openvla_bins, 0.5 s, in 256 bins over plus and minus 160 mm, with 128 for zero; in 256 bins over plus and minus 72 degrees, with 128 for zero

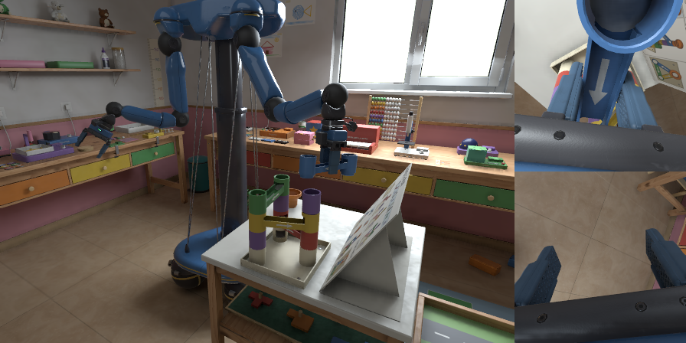R -788 -101 1379, -51 86 -7, -83 -51 -22, 94. L 225 -9 930, -3 97 23, 34 22 -91, 38. Base. Camera 543, 0 -95 -32

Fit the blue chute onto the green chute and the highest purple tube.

128 128 128 128 128 128 255 89 122 82 129 200 147 1 128 128 128
